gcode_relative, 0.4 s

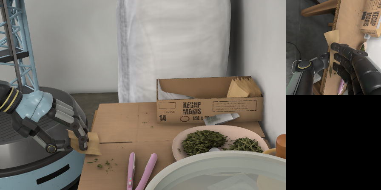R 688 -105 28, 37 64 -67, 35 57 74, 0, tips 0 -13 176, 30 1 178, 0 10 180, -30 3 178. Camera 1434 -544 519, -68 61 -41, 68 73 -5

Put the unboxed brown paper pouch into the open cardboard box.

G91 G1 X14.0 Y63.8 Z53.3 A-2.0 B8.0 C-12.5 S0.0
